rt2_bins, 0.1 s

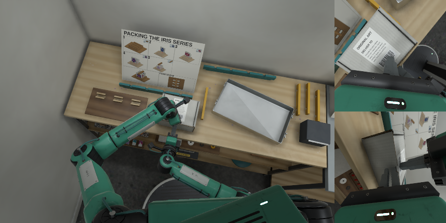R 483 57 82, 90 -25 -36, 35 -11 93, 8. L 531 39 111, 9 -33 -94, -97 -25 0, 0. Base. Camera 163 126 1270, 33 -3 -94, -4 -100 2

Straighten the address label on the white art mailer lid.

0 126 128 128 128 128 128 234 128 128 128 128 128 128 254 128 128 128
